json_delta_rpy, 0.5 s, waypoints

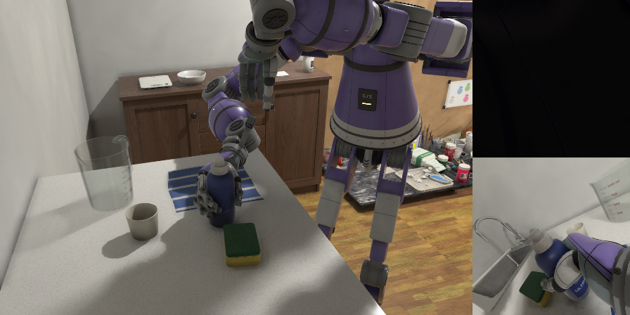R 601 -148 65, 63 68 -38, 74 -68 0, 31, tips 15 20 124, 21 71 125, 4 61 126, -12 78 122. L 488 -118 259, 0 0 -100, 74 67 0, 54, tips 15 -13 124, 21 -81 126, 4 -82 125, -12 -82 122. Camera 1200 234 522, -77 -45 -44, -50 87 -3

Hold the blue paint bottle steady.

{"right": {"position": {"x": -1.8, "y": 0.8, "z": 9.1}, "grip": 0.04, "thumb": {"thumb_x": 3.3, "thumb_y": 36.8, "thumb_z": -12.2}, "index": {"index_x": -1.0, "index_y": -21.0, "index_z": -7.0}, "middle": {"middle_x": 0.8, "middle_y": -14.5, "middle_z": -7.2}, "ring": {"ring_x": 0.0, "ring_y": -7.7, "ring_z": -0.6}}, "left": {"position": {"x": 0.0, "y": 0.0, "z": -0.1}, "thumb": {"thumb_x": 0.0, "thumb_y": 0.3, "thumb_z": 0.0}, "index": {"index_x": 0.0, "index_y": -0.2, "index_z": 0.0}, "middle": {"middle_x": 0.0, "middle_y": 0.2, "middle_z": 0.0}, "ring": {"ring_x": 0.0, "ring_y": 0.2, "ring_z": 0.0}}}
